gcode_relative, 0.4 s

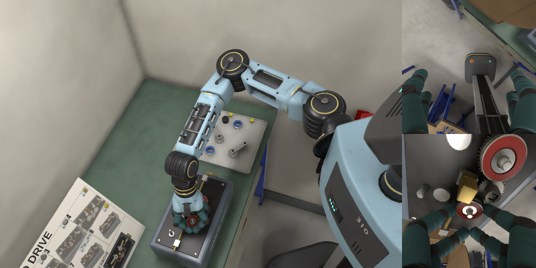R 445 -182 987, 8 37 -93, -98 20 0, 31, tips 18 -23 131, 19 25 131, -19 8 126, -19 -7 126. L 378 162 1217, 0 0 -100, 0 -100 0, 112, tips 19 66 131, 19 -66 131, -19 -66 131, -19 66 131. Base. Camera 419 207 1978, -7 -57 -82, -96 25 -10

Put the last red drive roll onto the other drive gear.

T1 G91 G1 X-0.2 Y0.1 Z4.3 A0.0 B0.0 C0.0 S46.3
T1 M100 (thumb) 0.0 -12.0 1.1
T1 M100 (index) 0.0 14.8 2.0
T1 M100 (middle) 0.0 14.3 2.4
T1 M100 (ring) 0.0 -15.1 3.3
